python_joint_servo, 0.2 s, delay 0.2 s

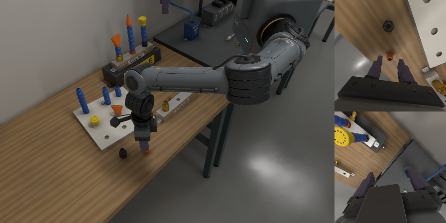R joints -20 137 39 126 -68 40 159, 380 -270 257, 0 0 -100, 0 -100 0, 94. L joints 115 49 -128 93 -71 15 -56, 516 364 64, -1 0 -100, -13 -99 1, 44. Torso joints 384. Base. Camera 489 891 804, -7 -67 -74, -99 11 -1
right.servo_j([-0.341, 2.398, 0.682, 2.193, -1.181, 0.702, 2.768])
right.gripper.move(0.094)
left.servo_j([2.001, 0.854, -2.226, 1.622, -1.237, 0.269, -0.977])
left.gripper.move(0.044)
torso.move(0.384)
base.move(0.000, 0.000, 0.000)

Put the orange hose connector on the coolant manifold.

left.servo_j([1.980, 0.858, -2.227, 1.625, -1.216, 0.249, -0.977])
